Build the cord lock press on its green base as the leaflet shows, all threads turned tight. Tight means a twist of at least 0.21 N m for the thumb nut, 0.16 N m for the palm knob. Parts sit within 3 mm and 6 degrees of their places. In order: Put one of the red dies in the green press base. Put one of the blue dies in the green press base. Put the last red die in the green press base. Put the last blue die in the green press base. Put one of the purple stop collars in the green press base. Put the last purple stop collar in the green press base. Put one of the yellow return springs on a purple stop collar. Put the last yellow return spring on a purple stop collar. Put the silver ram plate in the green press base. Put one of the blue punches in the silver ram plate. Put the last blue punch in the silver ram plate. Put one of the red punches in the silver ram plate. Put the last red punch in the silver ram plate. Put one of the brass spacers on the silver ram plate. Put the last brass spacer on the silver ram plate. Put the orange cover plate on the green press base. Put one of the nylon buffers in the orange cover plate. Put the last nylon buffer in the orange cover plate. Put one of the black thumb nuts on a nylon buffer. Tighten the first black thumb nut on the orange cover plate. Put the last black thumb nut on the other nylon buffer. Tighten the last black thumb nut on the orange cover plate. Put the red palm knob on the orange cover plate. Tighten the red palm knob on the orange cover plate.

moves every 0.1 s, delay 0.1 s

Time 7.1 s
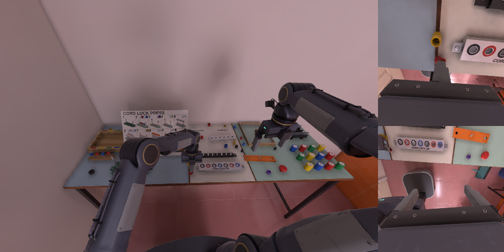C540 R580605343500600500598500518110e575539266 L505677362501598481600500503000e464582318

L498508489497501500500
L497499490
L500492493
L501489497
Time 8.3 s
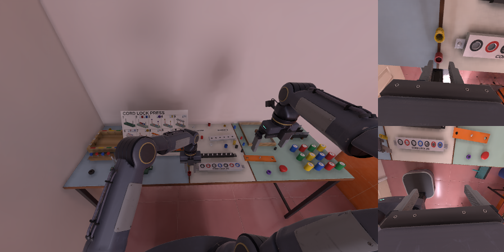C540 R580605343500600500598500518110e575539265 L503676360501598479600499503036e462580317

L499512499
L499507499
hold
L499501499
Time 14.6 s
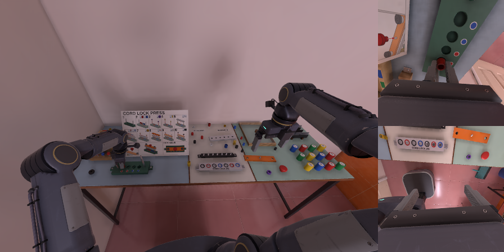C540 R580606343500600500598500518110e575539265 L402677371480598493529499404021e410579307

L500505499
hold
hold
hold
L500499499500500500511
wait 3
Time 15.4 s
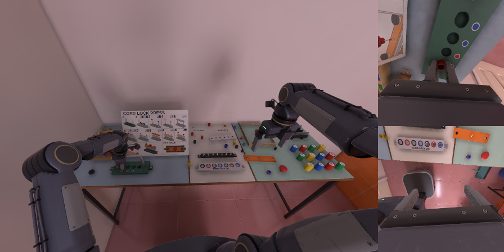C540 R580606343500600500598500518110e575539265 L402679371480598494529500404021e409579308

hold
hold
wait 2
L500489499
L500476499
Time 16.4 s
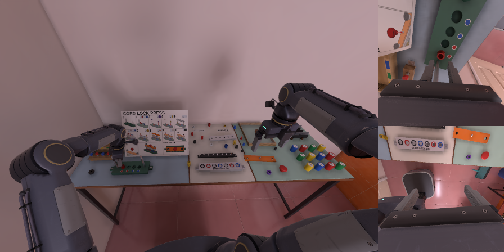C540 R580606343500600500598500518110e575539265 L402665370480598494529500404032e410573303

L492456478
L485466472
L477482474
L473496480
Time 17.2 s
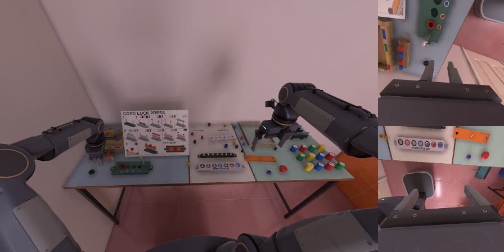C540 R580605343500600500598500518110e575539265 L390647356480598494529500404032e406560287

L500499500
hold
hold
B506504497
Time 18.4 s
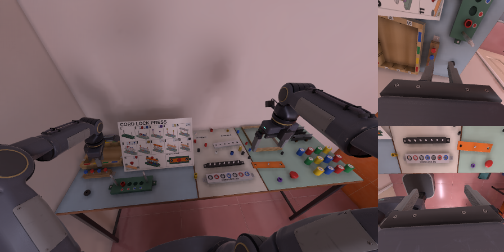C540 R580606343500600500598500518110e575539265 L389648356480598494529500404032e406560288

B547528480
B539523483
B529517488
B518511493
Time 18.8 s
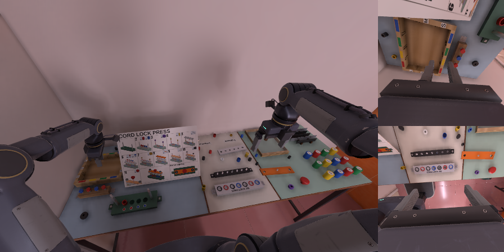C540 R580605343500600500598500518110e576539264 L389648356480598494529500404032e406560287

hold
hold
hold
hold
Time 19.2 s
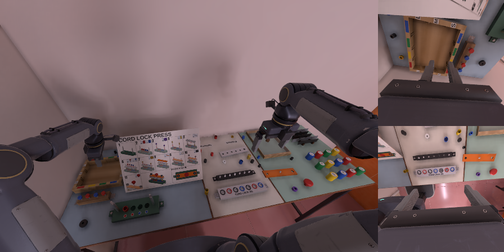C540 R580605342500600500598500518110e576539264 L389648356480598494529500404032e406560287

hold
hold
hold
R501505505499496500460
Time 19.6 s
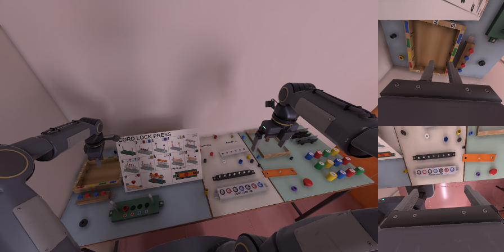C540 R580606343500600500598500518110e575539265 L389648356480598494529500404032e406560287

R501514512498491500460
R501529520497487499460
R502540524496484498460
R503547526495482498460
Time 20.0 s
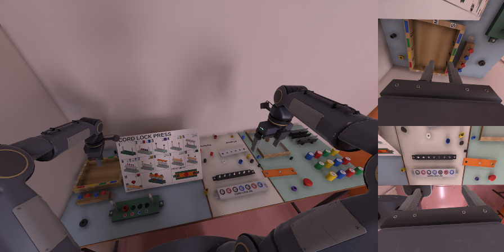C540 R580611348501600498596500528090e576540272 L389648356480598494529500404032e406560288

R503549526496481498460
R503551527496481498500
R502550527497481497500
R503550527497482497500
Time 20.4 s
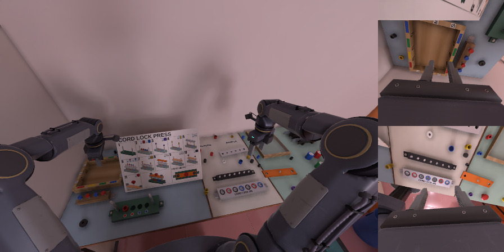C540 R581632359505599491585500553058e576545291 L389648356480598494529500404032e406560287

R502549527497482497500
R503551528497483497500
R503548527498485497500
R503544524499487497500
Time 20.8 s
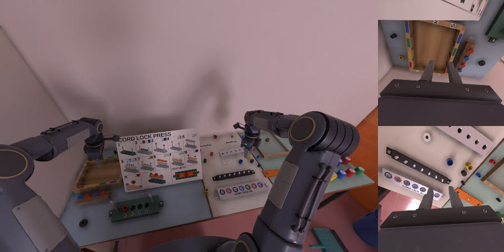C540 R583653371512599488569501572036e576556310 L389648356480598494529500404032e406560287

R502537521499490498500
R501527516500494499500
R500518510500497499500
R500509505
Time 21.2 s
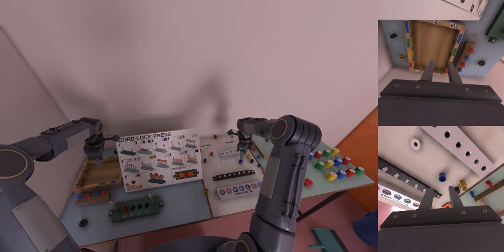C540 R583669380516598487558501582036e575567322 L389648356480598494529500404032e406560287

hold
hold
hold
hold
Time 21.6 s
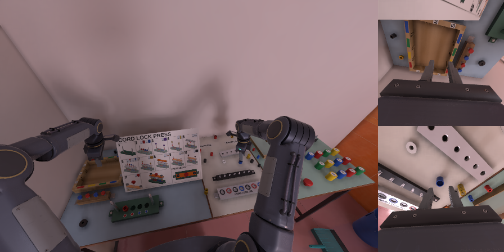C540 R584671381517598488557500582036e575569324 L389648356480598494529500404032e406560287

hold
R500498498
hold
R500498498
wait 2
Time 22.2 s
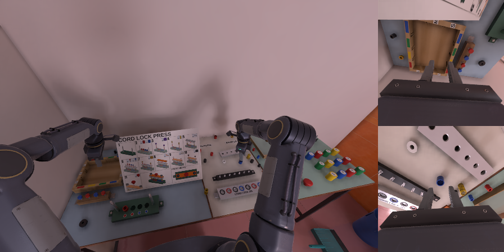C540 R584671381517598488557500582036e575569323 L389648356480598494529500404032e406560287

R500508498
R499517497
R500522497
R500520499
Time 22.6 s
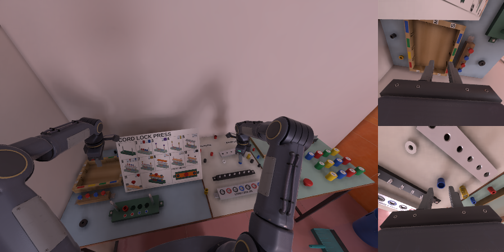C540 R583675380517598488557500582036e575570324 L389648356480598494529500404032e406560287

R500515499
R500509499
R500503499
hold
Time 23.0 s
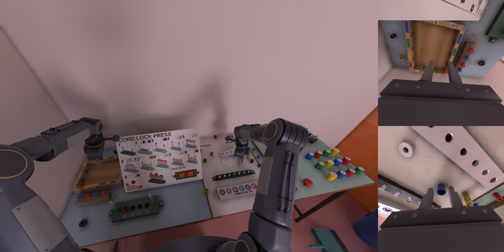C540 R583681380517598488557500582036e575574327 L389648356480598494529500404032e406560287

hold
R500499499500500500464
hold
hold
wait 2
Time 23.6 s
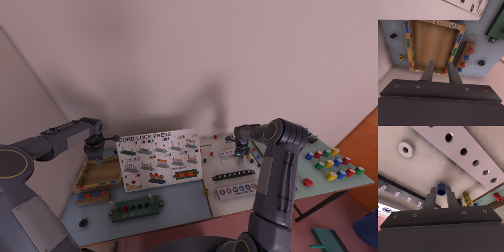C540 R583681380517598488557500582021e575574327 L389648356480598494529500404032e406560287

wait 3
R499488499
R496476498
R485465493501499500500
R474462486
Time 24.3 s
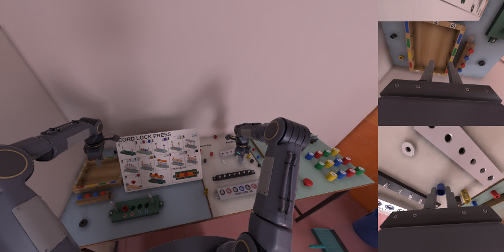C540 R583677380517598488557500582021e574571325 L389648356480598494529500404032e405560287

R463463482500498500500
R458469480499497500500
R454477478499496500500
R452484477500495500500
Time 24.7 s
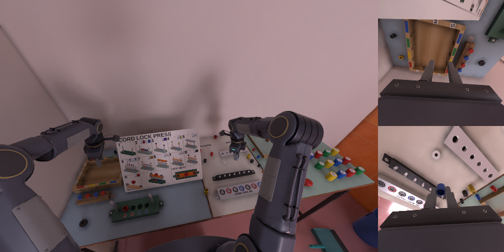C540 R569663374518598489554500584021e570560317 L389648356480598494529500404032e406560287

R450489476500494501500
R449491476500494501500
R450492476499494500500
R449493476500494500500
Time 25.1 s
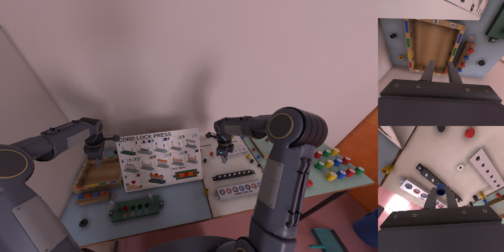C540 R549657365518598491548500588021e564554312 L389648356480598494529500404032e406560287

R451493476500494500500
R449493475500494500500
R451493476499495500500
R450493476499495501500
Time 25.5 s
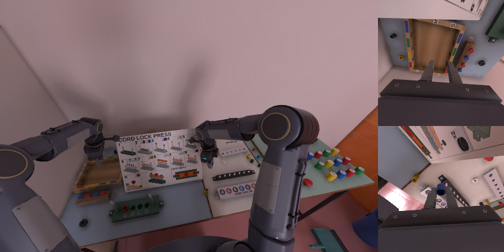C540 R528655355519598492540499592021e556551310 L389648356480598494529500404032e406560287

R450492476500494501500
R450493476500494500500e478501503
R450493476500494500500
R451493477500494501500
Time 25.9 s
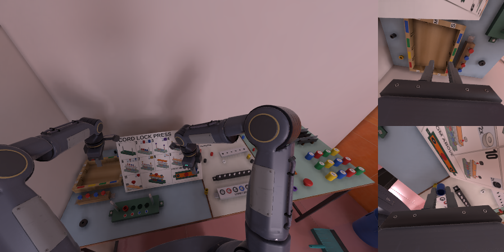C540 R507652345520598493532500595021e547550310 L389648356480598494529500404032e406560287

R450493476500494501500
R450493476500494500500
R450493476500494500500
R450492476500494500500
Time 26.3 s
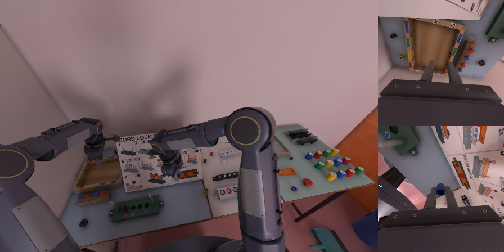C540 R486649336520598495524500597021e535551311 L389648356480598494529500404032e406560287

R451492476500494500500
R450493476500494501500
R451495477500495501500
R452497477500495501500
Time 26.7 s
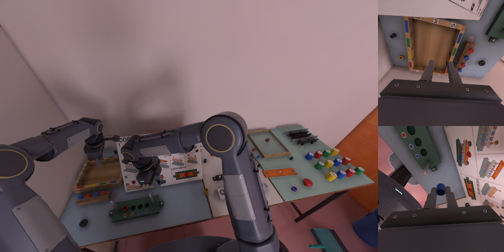C540 R465646326521598497515500599021e521554309 L389648356480598494529500404032e406560287

R458500479500495500500
R466504483500496500500
R477507488
R486508492500499501500
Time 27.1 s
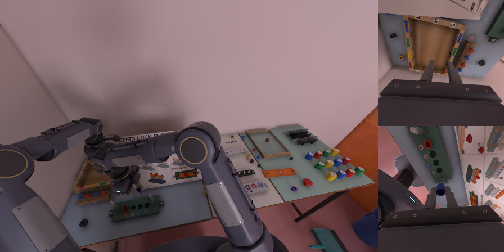C540 R447646318521598498509500600021e507560306 L389648356480598494529500404032e406560287

R494505496
hold
hold
hold
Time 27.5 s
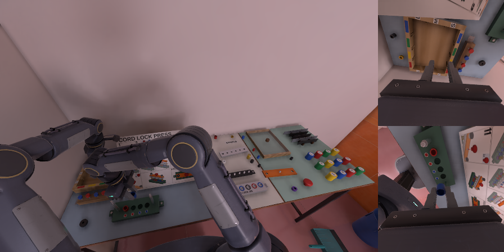C540 R443649316521598498508500600021e503562306 L389648356480598494529500404032e406560287

hold
hold
R502499500
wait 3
R501510499
R501522498
